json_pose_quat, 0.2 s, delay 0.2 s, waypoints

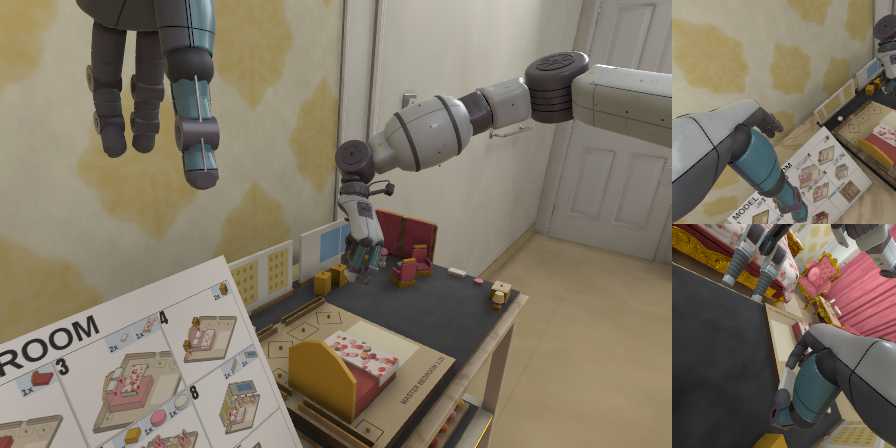R 699 2 885, 8 23 -97, -91 42 3, 23, tips 24 28 133, 25 88 135, 8 56 78. L 464 452 1228, 0 0 -100, -100 0 0, 119, tips 22 14 152, 30 -130 154, 6 -130 154. Base. Camera 130 564 1287, 70 -63 -34, -65 -76 5
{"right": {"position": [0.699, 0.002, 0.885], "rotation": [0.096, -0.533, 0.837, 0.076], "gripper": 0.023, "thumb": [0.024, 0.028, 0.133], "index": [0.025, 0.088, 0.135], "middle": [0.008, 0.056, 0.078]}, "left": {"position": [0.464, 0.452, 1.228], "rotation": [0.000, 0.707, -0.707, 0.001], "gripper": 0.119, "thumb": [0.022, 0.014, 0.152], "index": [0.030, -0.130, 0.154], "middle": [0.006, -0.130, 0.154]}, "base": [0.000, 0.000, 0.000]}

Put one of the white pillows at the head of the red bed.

{"right": {"position": [0.636, 0.090, 0.900], "rotation": [0.086, -0.634, 0.763, 0.092], "gripper": 0.008, "thumb": [0.024, 0.036, 0.131], "index": [0.026, 0.080, 0.133], "middle": [0.009, 0.056, 0.078]}, "left": {"rotation": [0.000, 0.707, -0.707, 0.000]}}
